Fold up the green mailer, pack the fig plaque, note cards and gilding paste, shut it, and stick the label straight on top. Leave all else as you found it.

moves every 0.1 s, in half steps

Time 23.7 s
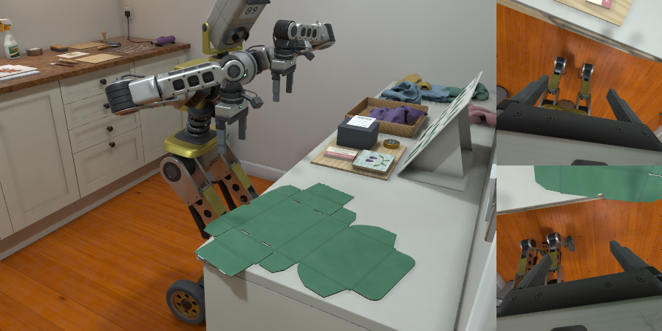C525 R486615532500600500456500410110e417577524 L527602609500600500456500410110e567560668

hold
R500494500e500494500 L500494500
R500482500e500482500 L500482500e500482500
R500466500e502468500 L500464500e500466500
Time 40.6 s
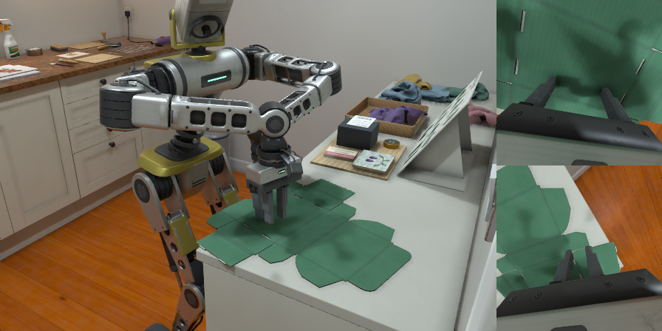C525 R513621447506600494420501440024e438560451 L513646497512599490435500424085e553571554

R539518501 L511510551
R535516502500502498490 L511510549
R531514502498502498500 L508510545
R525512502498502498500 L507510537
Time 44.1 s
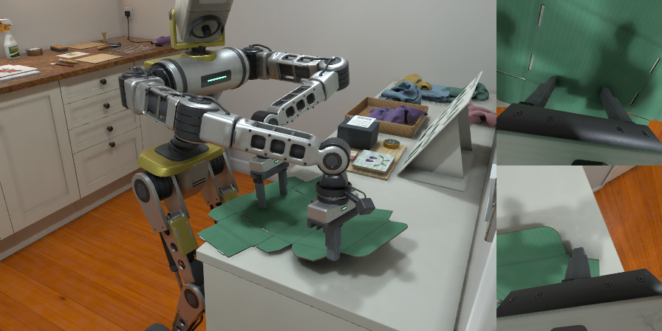C525 R540633432506599487429495430000e470572464 L515646509512599489435500424085e559570561

R479446532511498506500e479460488
R474448537515498505500
R468456545525498504500
R463458541532500498500
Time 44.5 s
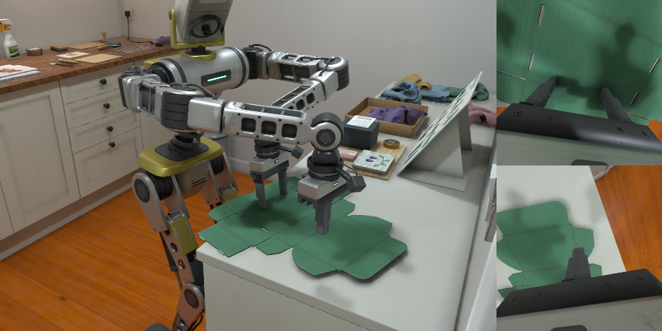C525 R534622440505600500429503429000e464565460 L515646509513599489435500424084e559570561

R461462544539500493500
R460470548543502490500
R464482549547504491500
R468494547547504491500
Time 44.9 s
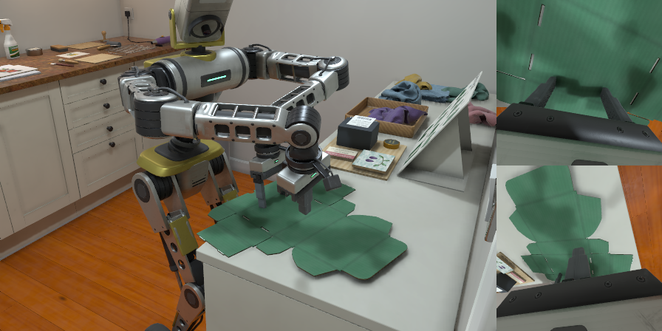C525 R526617450512595530429530436000e452566454 L515646509513599489435500424084e559570561

R475508541547506491500
R483522532546508494500
R495538519540510495500
R507552507531508492500
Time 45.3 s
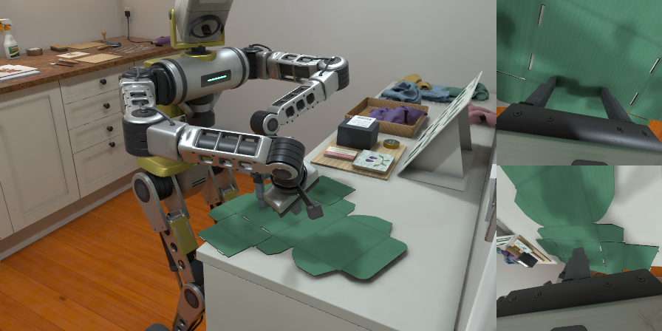C525 R523622456520580556428551453000e446574452 L515646509513599489435500424084e559570561

R514566497521506492500
R518576497513506492500
R522580496504504491500
R520572498501502494500
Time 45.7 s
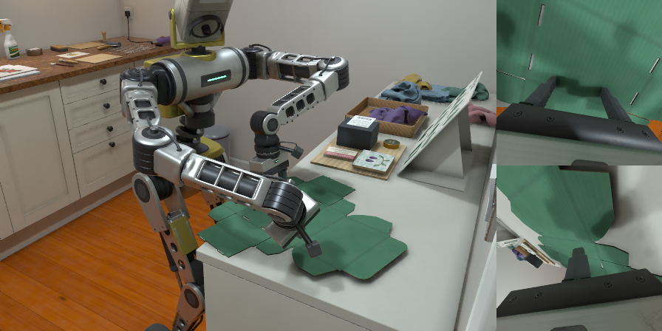C525 R527638455527574562430559459000e449585454 L515646509513599489435500424084e559570561

R513554502497500496500
R503532508497500496500
R492512514
R485496517498500500500e467488488
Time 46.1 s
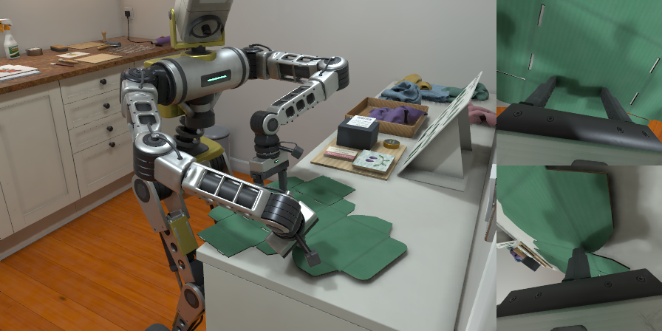C525 R527643458528574561432560459000e449588455 L515646509513599489435500424084e559570561

R483478519496500501500
R482464522494500499500
R474466527490498500500
R470474534488498500500
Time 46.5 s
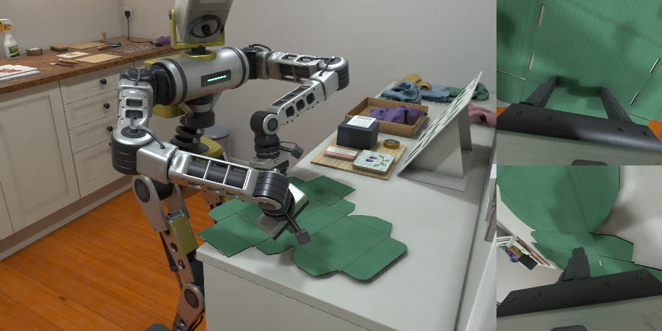C525 R522637463528578556432557454000e439583451 L515646509513599489435500424084e559570561

R468484538486498501500
R467496541488498500500
R467508541494498499500
R468516536
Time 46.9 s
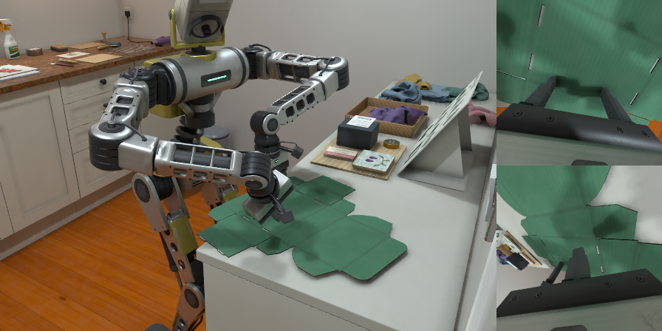C525 R514636472528582550433554449000e429580450 L515646509513599489435500424084e559570561

R473522529
R480522522
R490516510
R498506502
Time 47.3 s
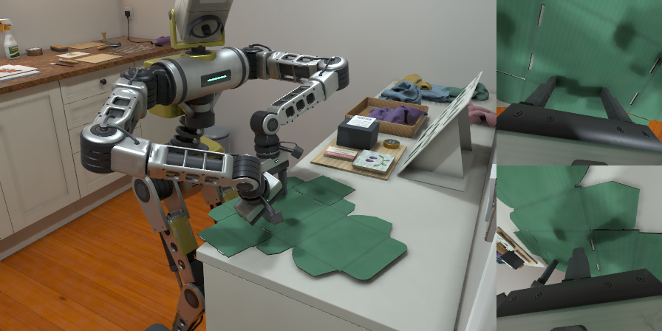C525 R511639476528582550433554450000e425582450 L515646509513599489435500424084e559570561

R510492490
R520480478e520486498
R530478466
R537486459
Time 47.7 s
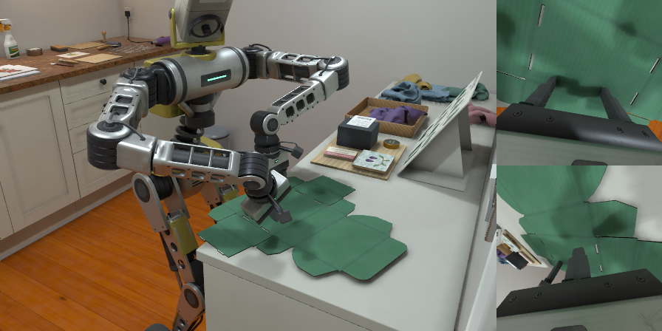C525 R515636471528582551433554450000e428580450 L515646509513599489435500424084e559570561

R541500456
R529504446498500498500 L503522504
R489494421493500497500 L503516504
R447480402485500497500 L503506504
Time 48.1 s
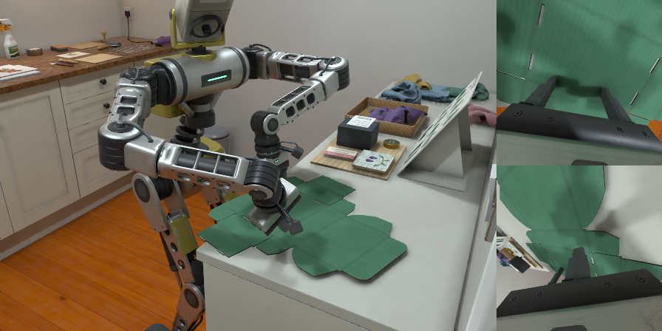C525 R517634457529583548434553448000e433580450 L515646509512599490435500424084e559570561

R415474404471498499500 L503488504
R405470436464496505519 L494472511500500500460
R416470507466500512500 L470468536495510497460
R440476570470504516540e440466505 L450478562492518491460
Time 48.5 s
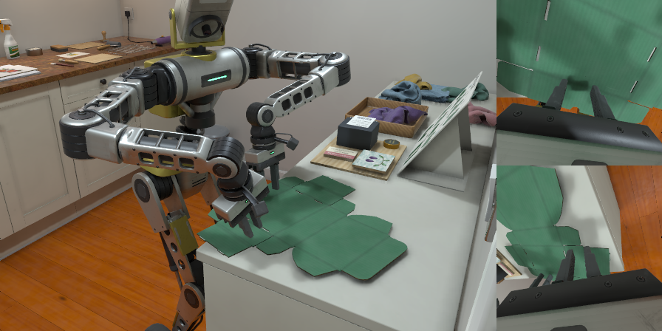C525 R498628450524593527432536436033e416574450 L511641514513598487432500427045e560567562

R472488603473506519500e488470502 L446496573490518490460
R504498609476504523522e542478494 L452514572492512491460
R539512603480502526500e600484492 L463528564495506495488
R564524594482500526518e642488500 L475530549495502497500
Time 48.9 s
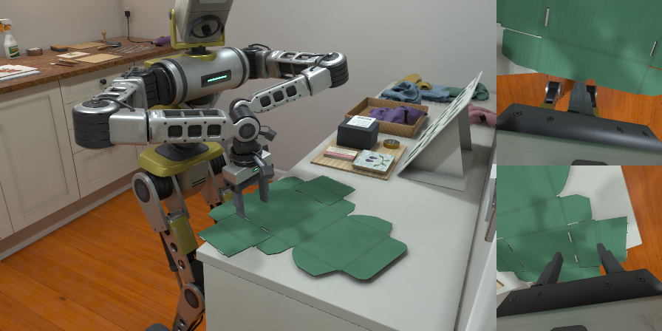C525 R502629472508599510426513434079e423569449 L501644529518596481426500433000e558567559

R574540584486500523500e649498513 L487520527
R572552570491500520507
R560560548498500513500
R546562528503498506500
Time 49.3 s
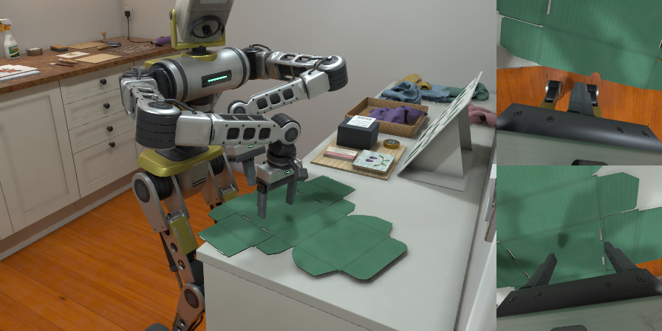C525 R516640485495600505425500433090e452571454 L501645531518596480426500433000e557569558

R525550512
R509536502
R500528500
R500526500
